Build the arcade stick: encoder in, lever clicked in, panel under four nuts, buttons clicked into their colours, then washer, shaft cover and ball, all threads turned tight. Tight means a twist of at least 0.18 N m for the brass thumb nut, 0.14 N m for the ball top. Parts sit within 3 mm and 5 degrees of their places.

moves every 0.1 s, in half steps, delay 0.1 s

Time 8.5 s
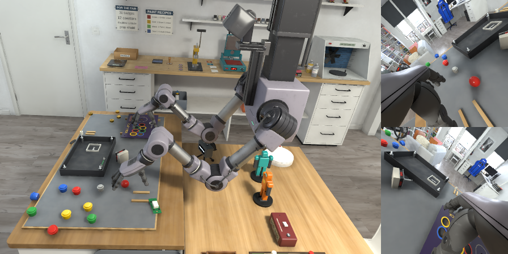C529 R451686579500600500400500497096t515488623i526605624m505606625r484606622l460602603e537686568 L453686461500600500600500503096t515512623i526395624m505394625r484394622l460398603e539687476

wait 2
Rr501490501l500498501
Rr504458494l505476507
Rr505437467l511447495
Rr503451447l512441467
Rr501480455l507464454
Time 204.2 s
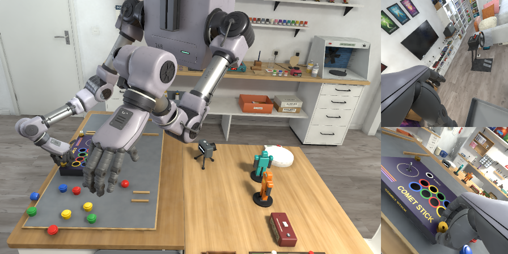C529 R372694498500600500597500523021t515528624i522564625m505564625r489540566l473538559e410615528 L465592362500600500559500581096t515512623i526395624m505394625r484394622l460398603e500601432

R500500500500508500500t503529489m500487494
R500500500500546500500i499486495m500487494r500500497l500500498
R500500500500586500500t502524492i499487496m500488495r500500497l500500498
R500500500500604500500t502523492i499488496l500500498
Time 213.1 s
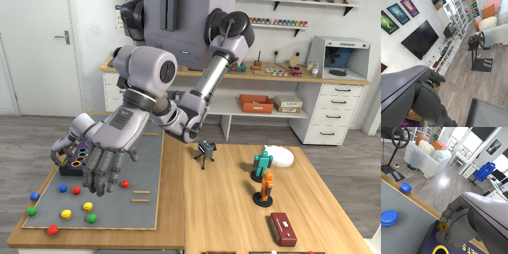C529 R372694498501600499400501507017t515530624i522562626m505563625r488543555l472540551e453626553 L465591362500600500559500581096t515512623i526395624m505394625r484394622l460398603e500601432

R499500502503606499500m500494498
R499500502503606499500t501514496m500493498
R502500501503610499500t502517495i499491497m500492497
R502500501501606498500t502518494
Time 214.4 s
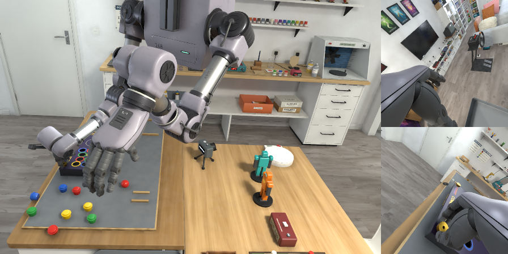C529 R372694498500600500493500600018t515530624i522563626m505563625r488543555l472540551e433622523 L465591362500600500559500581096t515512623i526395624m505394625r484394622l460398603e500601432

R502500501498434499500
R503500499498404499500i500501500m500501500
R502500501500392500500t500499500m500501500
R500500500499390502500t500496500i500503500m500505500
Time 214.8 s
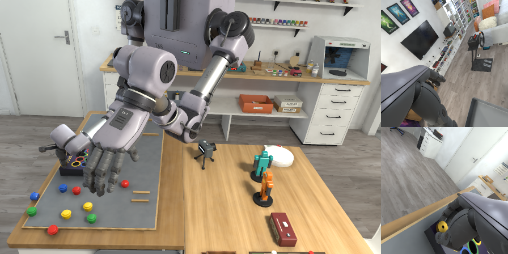C529 R372694498501600500438501578022t516528624i522565626m505565625r488543555l472540551e444626533 L465592362500600500559500581096t515512623i526395624m505394625r484394622l460398603e500601432

R500500500499388502500i500504499m500504500
R500498500499390502500t500498500i500503500r500500501
R500498500497388501500i500502500r500498505l500499504
R499498502497390501500r500499505
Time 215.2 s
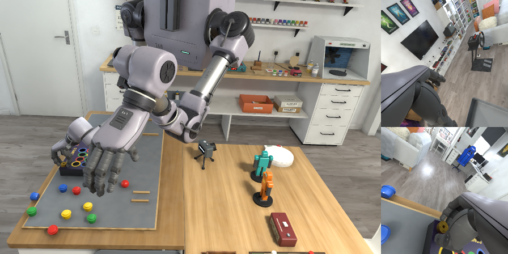C529 R372694498501600501402501518029t516525624i522569626m505569625r488543556l472540551e452626547 L465592362500600500559500581096t515512623i526395624m505394625r484394622l460398603e500601432

R499496502497388501500t499500500r500499505l500499505
R500496500497388501500m500501500r500499505l500499504
R500496500497392501500r500499505l500499504
R497496501497392501500
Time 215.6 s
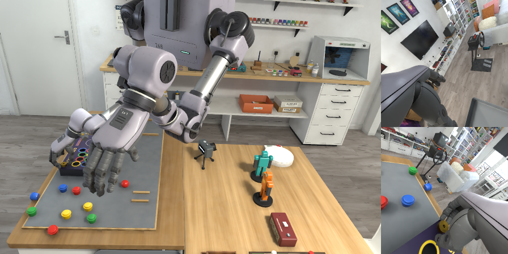C529 R373695498501600501419502441029t515525624i522569626m505569625r489541563l473538557e449624565 L465592362500600500559500581096t515512623i526395624m505394625r484394622l460398603e500601432

R497496501497396501500
R498496499497394501500
R499496497496390499500
R496494499496390499500
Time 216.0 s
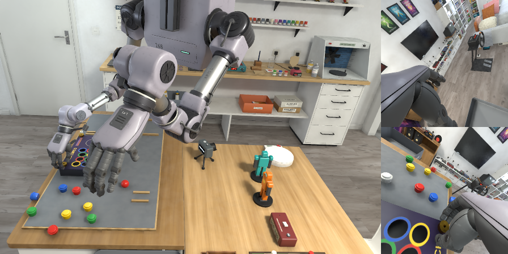C529 R373695498500600502484502401030t515525624i522569626m505570625r489541566l473538559e432619574 L465592362500600500559500581096t515512623i526395624m505394625r484394622l460398603e500601432

R496494499498390499500
R498496499498390499500
R499498497498388499500
R496498499498388499500
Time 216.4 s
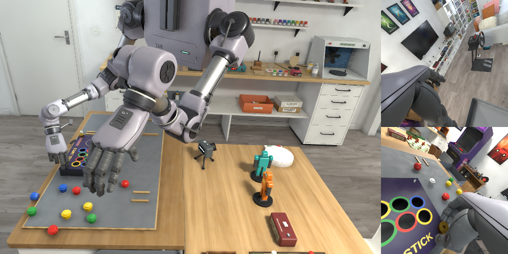C529 R372694499499600500568501426030t515525624i522569626m505569625r489541566l473538559e413617560 L465592362500600500559500581096t515512623i526395624m505394625r484394622l460398603e500601432

R497498497501388498500
R499498497502392501500
R501498498502392501500
R501498498501402498500
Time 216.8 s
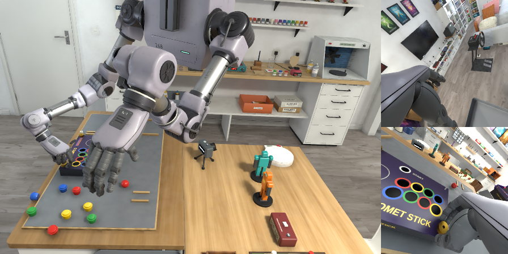C529 R372694499500600500600500498030t515525624i522569626m505569625r489541566l473538559e409616535 L465592362500600500559500581096t515512623i526395624m505394625r484394622l460398603e500601432

R499498497501442498500
hold
R499500502501496503500
hold
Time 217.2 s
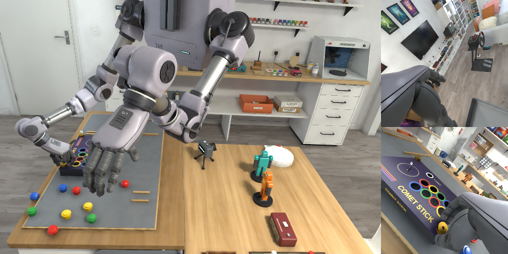C529 R372694498501600500597499524030t515525624i522569626m505569625r489541566l473538559e410615528 L465592362500600500559500581096t515512623i526395624m505394625r484394622l460398603e500601432

hold
R498502499t500502500i500497500m500498500
R498502499500502500500t500505500i499494500m500495500
Rm500495500
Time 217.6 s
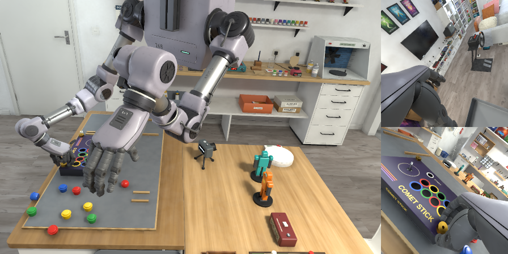C529 R372694498500600500597500524025t515527624i522566626m505567625r489541566l473538559e410615528 L465592362500600500559500581096t515512623i526395624m505394625r484394622l460398603e500601432

Rt500504500i500496500m500495500
Rt501507498i500495498m500497498
R499500502500502500500t503523492i499488496m500491496r500500498l500500498
Rt505535484i499481493m500485493r500500497
R500500500500508500500t504533486i499482494m500487494r500500497l500500498
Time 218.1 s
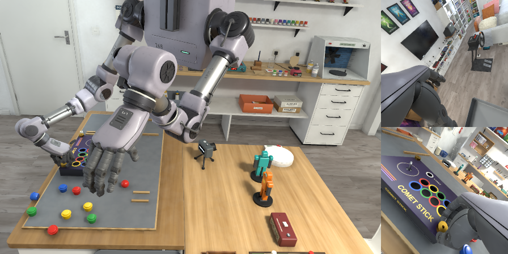C529 R372694498500600500597500522017t514531624i522563625m505562624r489541564l473538558e410615528 L465592362500600500559500581096t515512623i526395624m505394625r484394622l460398603e500601432

R501500503500546500500t505532486i498481493m500486494r500500497l500500498
R501500503500586500500t505527489i499483494m500489495r500500497l500500498
R501500503500606500500t505520493i499488496m500493497l500500498
R501500503500608500500t505516495i499490497m500494498r500501497l500500498
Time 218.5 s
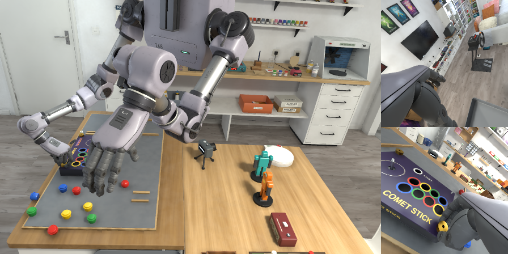C529 R372694498500600500600500490016t512531623i522563625m505562624r489541561l473538556e409616537 L465591362500600500559500581096t515512623i526395624m505394625r484394622l460398603e500601432

R501500503498608499500t505515495m500495498l500501498
R501500503498610499500t504513497i499491498m500496499r500501497l500501498
R504500501498610499500t503512497i499492498m500497499l500501498
R504500501497610501500i499490497m500496499r500501498l500501498
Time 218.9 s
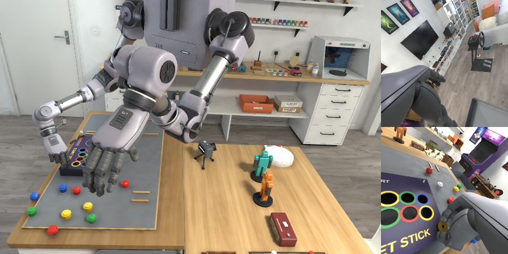C529 R372694498500600501553501415017t514531624i522564626m505562624r488542557l473539553e416616566 L465591362500600500559500581096t515512623i526395624m505394625r484394622l460398603e500601432

R504502501497608501500t503512497i499492497m500497499
R502502501499608502500t503510497l500501499
R503500499499604502500i499492498m500498499
R503500499499604502500t503512497i499491498m500496499
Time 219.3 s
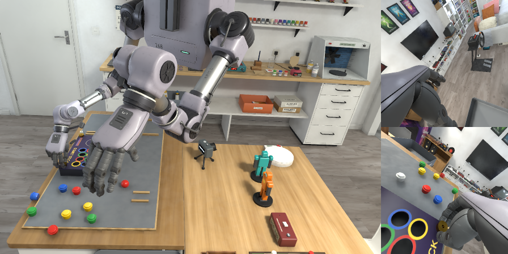C529 R372694498501600501485501401017t514531624i522564625m505562625r488543556l472540551e428618574 L465592362500600500559500581096t515512623i526395624m505394625r484394622l460398603e500601432

R503500499499604502500t504518495i499488497m500494498
R503500497499602502500i499488496
R503500497501606503500t503515495i499490496m500496498
R501500496501608503500t503511496i499491497m500497499
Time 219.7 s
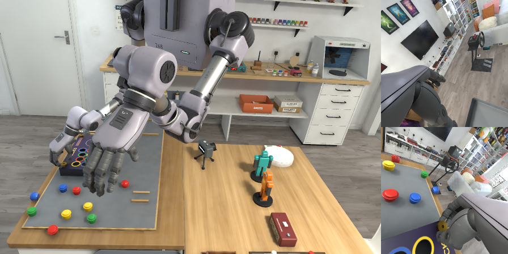C529 R372694498502600500415501448017t515531624i522564626m505562625r488543556l472540551e449624564 L465592362500600500559500581096t515512623i526395624m505394625r484394622l460398603e500601432

R501500496501608503500t502509497i499492498m500498499
R499500496501610503500t503512497i499490498m500497499
R499500496502608501500t503519494i499487496m500494498
R499498496502610501500i499488496
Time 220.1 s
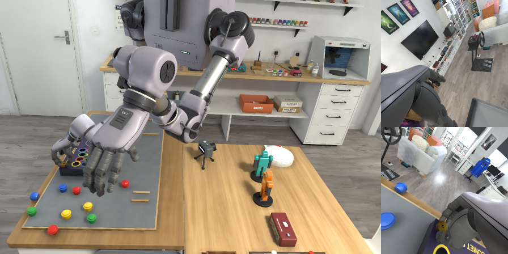C529 R372694498501600499401501515017t515530624i522564626m505562624r488543556l472540551e452626551 L465592362500600500559500581096t515512623i526395624m505394625r484394622l460398603e500601432

R499500497502610501500t503518494i499489496m500496498
R497500497502608501500t504516495i499490497m500497499
R497498497503610499500
R497498497503604499500t504517495m500496499
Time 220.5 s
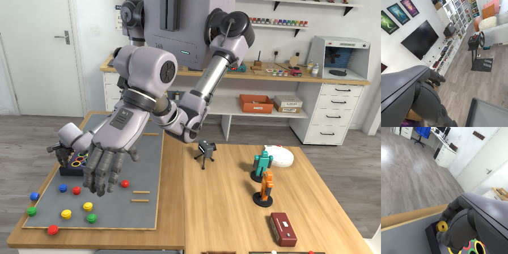C529 R372695498500600499451501587017t514530624i522563625m505562624r488543556l472540551e440624529 L465592362500600500559500581096t515512623i526395624m505394625r484394622l460398603e500601432

R496498499503574499500
hold
R498498499t504515496
Rt504514496i499490497m500497499
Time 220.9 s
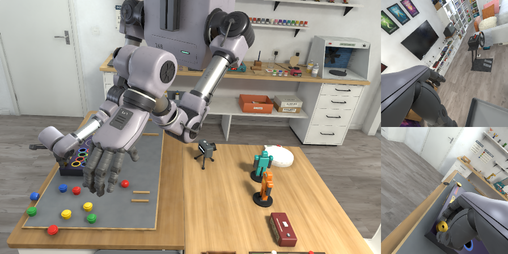C529 R372694498500600500492500600017t514530624i522563626m505562625r488543556l472540551e433622523 L465592362500600500559500581096t515512623i526395624m505394625r484394622l460398603e500601432

Rt504512497i499492498
Rt501505499i500497499m500499500
R498498499500498500500t499500500i500500499m500501500
R498500499500464500500i500501500
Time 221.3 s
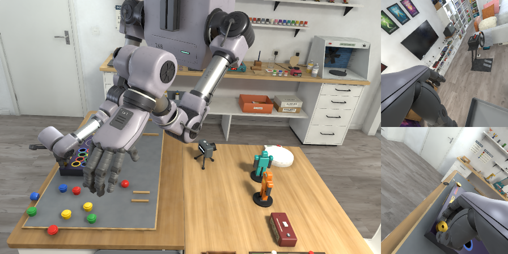C529 R372694498500600500491500600018t514530624i522564626m505562625r488543556l472540551e433622523 L465592362500600500559500581096t515512623i526395624m505394625r484394622l460398603e500601432

R498500499500420500500t500499500
R502500501500396500500i500501500m500500499
R500500500499392502500t501498500i500502500m500502500
R500500500497392501500t500495500i500505500m500505500r500499502l500499502
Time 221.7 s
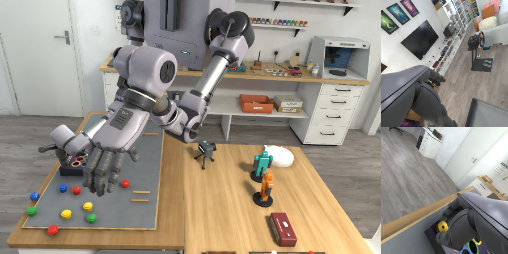C529 R372694498501600500445500584022t514528624i522565626m505564625r488543556l472540551e442625531 L465592362500600500559500581096t515512623i526395624m505394625r484394622l460398603e500601432

R502500501497392501500t501495500r500499505l500499504
R502500501499390502500t501498500i500502500r500497506l500499504
R502500501499392502500r500498506l500499505
R502500501498390499500t500501500r500499505l500499504
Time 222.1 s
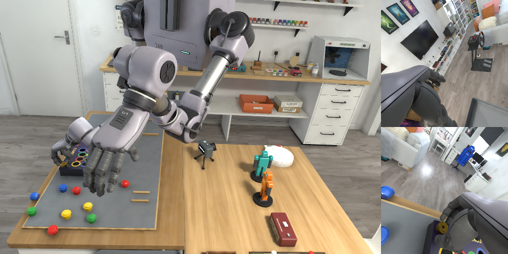C529 R372694498500600501402500519031t515523624i523570626m505569625r489541560l473539554e452626549 L465592362500600500559500581096t515512623i526395624m505394625r484394622l460398603e500601432

R499500502498392499500l500499503
R497498501498394499500l500499502
R499498502496400499500r500500501
R500500500496400499500
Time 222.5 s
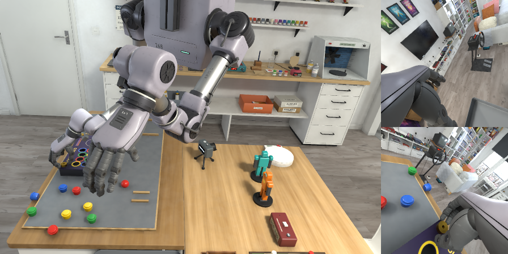C529 R372694498500600502419501442030t515524624i523570626m505569625r489540565l473538559e448623566 L465592362500600500559500581096t515512623i526395624m505394625r484394622l460398603e500601432

R500500500499400497500
R498498499499396497500
R498498499499392497500
R498498499499390497500
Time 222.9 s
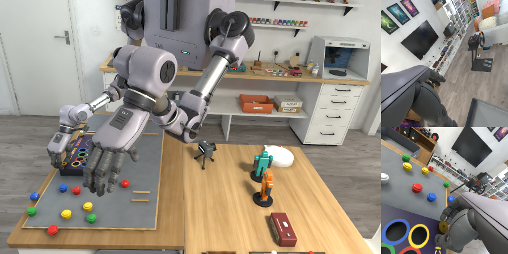C529 R372695498499600501491501400030t515524624i523570626m505569625r489540566l473537559e425617574 L465592362500600500559500581096t515512623i526395624m505394625r484394622l460398603e500601432

R499498497499392496500
R499496497499392496500
R500496500499390496500
R501498498501392496500
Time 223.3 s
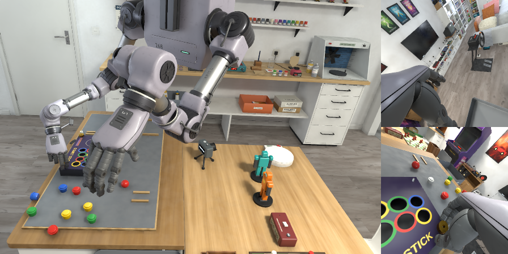C529 R372694498498600500566501425030t515524624i523570626m505569625r489540566l473537559e412617558 L465592362500600500559500581096t515512623i526395624m505394625r484394622l460398603e500601432

R501498498503392499500
R501498496503392499500
R501498498503392497500
R501496496503416497500
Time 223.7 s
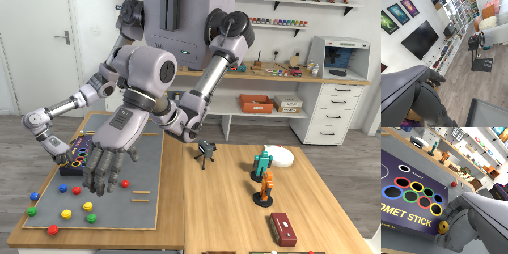C529 R372695498499600499599501486030t515524624i523570626m505569625r489540566l473537559e409616539 L465592362500600500559500581096t515512623i526395624m505394625r484394622l460398603e500601432

R503496497503458499500
R502498501503488499500
hold
hold
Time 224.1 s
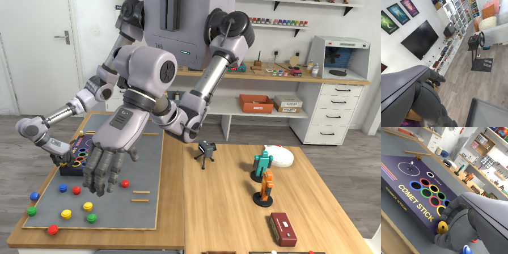C529 R372694498500600499597500525030t515524624i523570626m505569625r489540566l473537559e410615528 L465592362500600500559500581096t515512623i526395624m505394625r484394622l460398603e500601432

Rt500504500i500495500m500497500
R500500500502502501500t500505500i499494500m500496500
R500500500t500505500i499494499m500496500
R500500500500502500500t500501500i500498499m500499500
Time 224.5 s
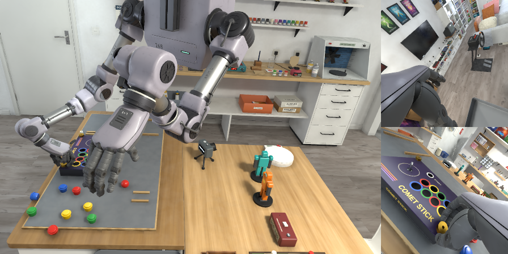C529 R372694498500600500597500524022t515528624i522565626m505566625r489540566l473537559e410615528 L465592362500600500559500581096t515512623i526395624m505394625r484394622l460398603e500601432

Rt501512497i499493498m500495498r500500499l500500499
Rt503527489i499486495m500489495r500500497l500500498
R500500500500502500500t505538482i498479492m500483492l500500497
R500500500500510500500t505535483m500486493r500500497
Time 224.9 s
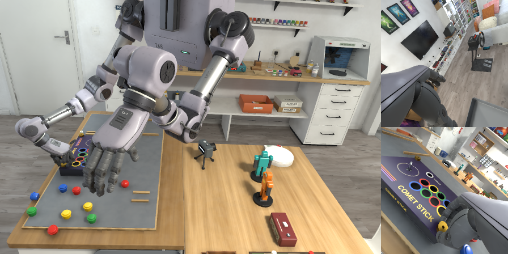C529 R372694498500600500597500523017t515531624i522564625m505563624r489540565l473537558e410615528 L465592362500600500559500581096t515512623i526395624m505394625r484394622l460398603e500601432

R502500501500546500500t505532486i498480493m500487494r500500497l500500498
R501500503500584500500t504524491i499484495m500490496l500500498
R501500503498602499500t504521492i499487496m500492497r500500497l500500498
R502500501498606499500t504519494i499488497m500493498l500500498
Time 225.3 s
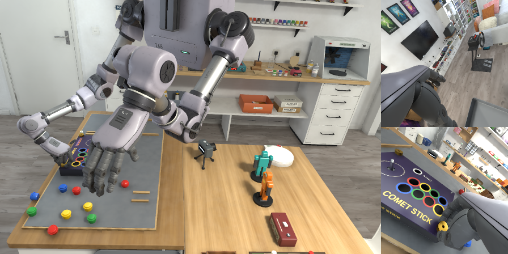C529 R372694498500600501598500480016t514532624i522564625m505562624r489540560l473537555e409616542 L465591362500600500559500581096t515512623i526395624m505394625r484394622l460398603e500601432

R502500501500610500500t504517495i499489497m500494498r500501497l500501498
R502500501500610500500t503514496i499490497m500495498l500501498
R502502501497608501500t503511497i499492498m500497499r500501498l500501498
R502502501497608501500t503509497i499493498m500498499r500501499
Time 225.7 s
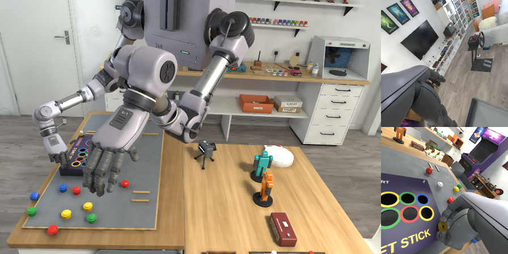C529 R372694498500600502561501421017t514531624i522564626m505562624r488541557l473538553e413617561 L465592362500600500559500581096t515512623i526395624m505394625r484394622l460398603e500601432

R502500501497608501500r500501499l500501499
R502502501499606502500t502511497i499492498m500497499r500502499l500501499
R503502499499606502500t503517495i499489497m500494498
R503500499499606502500t503522492i499486495m500492497l500501500
